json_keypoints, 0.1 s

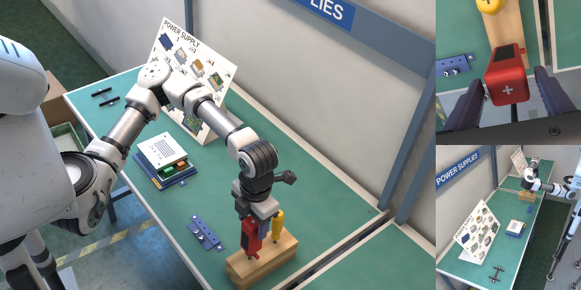R 594 -171 215, 1 -1 -100, 12 -99 1, 60. Base. Camera 211 -682 1094, 35 62 -70, 87 -49 0
{"arm": {"points": [592.9, -170.8, 334.8, 588.9, -131.9, 214.5, 598.4, -211.1, 215.1]}, "base": [0.0, 0.0, 0.000]}

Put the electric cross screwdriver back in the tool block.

{"arm": {"points": [587.8, -171.3, 371.3, 583.6, -132.2, 251.1, 593.1, -211.9, 251.6]}, "base": [0.1, 0.2, 0.000]}
